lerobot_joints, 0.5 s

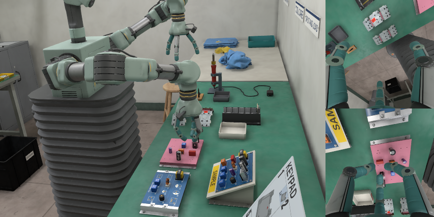R joints 106 35 -115 94 -104 87 67, 532 -207 100, 0 0 -100, -78 62 0, 26, tips 0 -21 147, 18 10 147, -18 11 147. L joints 121 45 -92 110 -107 125 -67, 417 213 311, 0 0 -100, 0 -100 0, 142, tips 0 82 147, 71 -41 147, -71 -41 147. Torso joints 316. Base. Camera 753 -1245 637, -27 89 -37, 96 26 -8
{"right_j1.pos": 105.6, "right_j2.pos": 35.5, "right_j3.pos": -115.4, "right_j4.pos": 94.0, "right_j5.pos": -103.7, "right_j6.pos": 87.2, "right_j7.pos": 67.0, "right_grip.pos": 18, "right_thumb_x.pos": 0.0, "right_thumb_y.pos": -20.7, "right_thumb_z.pos": 146.6, "right_index_x.pos": 18.1, "right_index_y.pos": 10.2, "right_index_z.pos": 146.7, "right_middle_x.pos": -18.5, "right_middle_y.pos": 10.8, "right_middle_z.pos": 146.7, "left_j1.pos": 120.7, "left_j2.pos": 44.7, "left_j3.pos": -91.9, "left_j4.pos": 109.7, "left_j5.pos": -106.9, "left_j6.pos": 125.5, "left_j7.pos": -67.0, "left_grip.pos": 100, "left_thumb_x.pos": 0.0, "left_thumb_y.pos": 82.0, "left_thumb_z.pos": 146.6, "left_index_x.pos": 71.1, "left_index_y.pos": -41.0, "left_index_z.pos": 146.5, "left_middle_x.pos": -71.1, "left_middle_y.pos": -41.0, "left_middle_z.pos": 146.5, "t1.pos": 316.4, "forward.pos": 0.0, "left.pos": 0.0, "turn_left.pos": 0.0}

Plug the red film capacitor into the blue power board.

{"right_j1.pos": 104.0, "right_j2.pos": 32.5, "right_j3.pos": -119.2, "right_j4.pos": 93.0, "right_j5.pos": -101.9, "right_j6.pos": 80.8, "right_j7.pos": 11.9, "right_grip.pos": 18, "right_thumb_x.pos": 0.0, "right_thumb_y.pos": -20.5, "right_thumb_z.pos": 146.5, "right_index_x.pos": 18.0, "right_index_y.pos": 10.0, "right_index_z.pos": 146.8, "right_middle_x.pos": -18.3, "right_middle_y.pos": 10.9, "right_middle_z.pos": 146.8, "left_j1.pos": 120.8, "left_j2.pos": 44.7, "left_j3.pos": -91.9, "left_j4.pos": 109.5, "left_j5.pos": -106.9, "left_j6.pos": 125.6, "left_j7.pos": -67.1, "left_grip.pos": 100, "left_thumb_x.pos": 0.0, "left_thumb_y.pos": 82.0, "left_thumb_z.pos": 146.6, "left_index_x.pos": 71.1, "left_index_y.pos": -41.0, "left_index_z.pos": 146.5, "left_middle_x.pos": -71.1, "left_middle_y.pos": -41.0, "left_middle_z.pos": 146.5, "t1.pos": 315.5, "forward.pos": -0.1, "left.pos": 0.1, "turn_left.pos": 0.0}
